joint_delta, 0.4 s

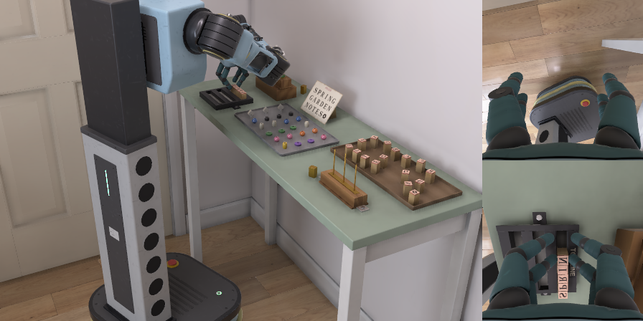R joints 56 -2 -68 77 49 -89 88, 459 113 864, 10 18 -98, 94 -35 3, 23, tips 19 -20 131, 19 20 131, -19 16 130, -19 -16 130. L joints 15 48 -102 63 -155 15 45, 145 378 464, 0 0 -100, 87 -49 0, 112, tips 19 66 131, 19 -66 131, -19 -66 131, -19 66 131. Torso joints 695. Base. Camera -977 -1303 1626, 64 61 -47, 69 -73 -1

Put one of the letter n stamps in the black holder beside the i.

R512500511515508478506501t500500500i500501500m500502500r500497500 B500500500
